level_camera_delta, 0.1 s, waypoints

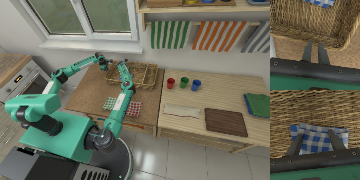R -209 1011 983, 9 93 36, 97 0 -25, 67. L -390 901 935, 4 99 15, -25 16 -96, 16. Base. Camera 1038, -9 80 59, 99 11 0

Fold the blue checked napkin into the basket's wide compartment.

R500479497500500502497 L500500500498500500500 B500500500
